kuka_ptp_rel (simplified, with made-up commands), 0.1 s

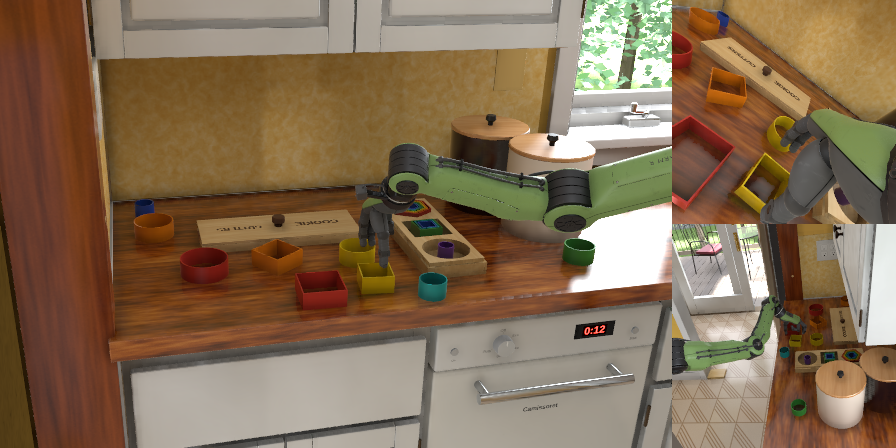R joints 39 47 60 -97 73, 478 -649 77, 0 0 -100, -23 -97 0, 78, tips 15 0 124, 24 94 126, 6 94 126, -10 41 66. Torso joints 750. Base. Camera 1213 502 710, -45 -80 -39, -88 48 2

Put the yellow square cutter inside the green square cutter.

PTP_REL {A1 -0.48, A2 -0.34, A3 -0.80, A4 1.14, A5 0.49}
GRIP(79.3)
